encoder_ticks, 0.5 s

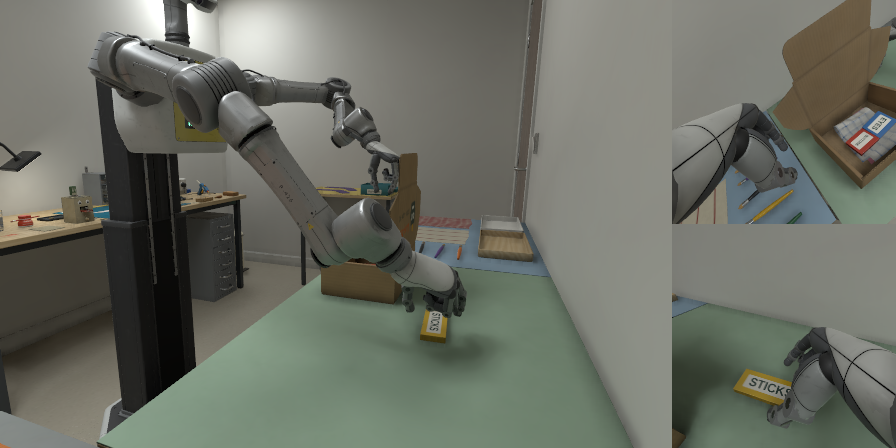R joints 72 35 -131 50 63 19 96, 816 -227 50, -3 50 -86, 100 5 0, 46, tips 12 8 134, 16 94 135, 7 47 80, -11 43 71. L joints 73 73 -98 125 32 -43 89, 603 220 223, -2 -14 -99, -98 18 0, 16, tips 15 -28 134, 16 -74 135, 7 -47 80, -11 -43 71. Torso joints 809. Base. Camera 890 -942 344, -35 92 -19, 93 36 0
2873,2444,554,2620,2763,2260,3143,46,12,8,134,16,94,135,7,47,80,-11,43,71,2878,2882,936,3471,2417,1555,3065,16,15,-28,134,16,-74,135,7,-47,80,-11,-43,71,809,0,0,2048

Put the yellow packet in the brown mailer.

2807,2364,526,2456,2698,2311,3255,46,11,8,134,16,95,135,6,47,80,-11,43,71,2880,2882,936,3471,2419,1555,3064,17,14,-28,134,16,-74,135,7,-47,80,-11,-44,71,808,0,0,2048
